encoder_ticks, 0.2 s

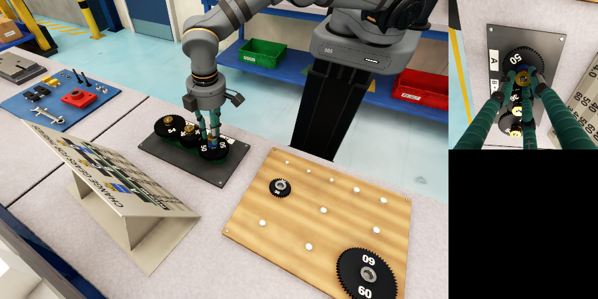R joints -39 77 64 56 -20 70 -21, 569 -206 926, 0 -1 -100, 58 81 -1, 31. Torso joints 836. Base. Camera 947 140 1436, -52 -41 -75, -58 81 -5
1601,2928,2774,2690,1825,2843,1804,31,836,0,0,2048

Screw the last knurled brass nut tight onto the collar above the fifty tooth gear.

1576,2956,2794,2656,1821,2857,2108,21,839,0,0,2048
